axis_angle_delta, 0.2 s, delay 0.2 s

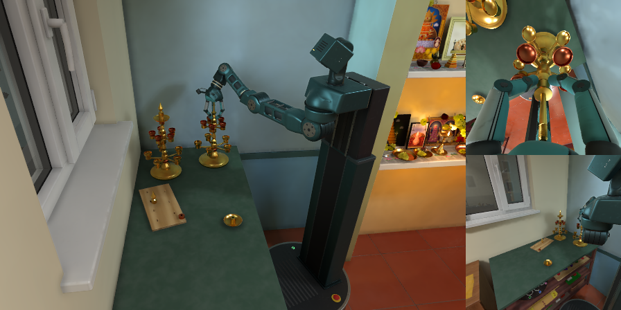R 287 -563 282, 0 0 -100, -98 -18 0, 20, tips 0 -19 152, 16 9 152, -15 9 152. Base. Camera 948 925 1019, -40 -76 -51, -89 45 3

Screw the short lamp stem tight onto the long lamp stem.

position: 0.0 -0.1 0.1; rotation: 0.01 0.00 -1.00 38.8; gripper: 0.4; thumb: 0.0 0.5 -0.3; index: -0.8 -0.5 -0.4; middle: 0.8 -0.5 -0.4
base: 0.0 0.0 0.0
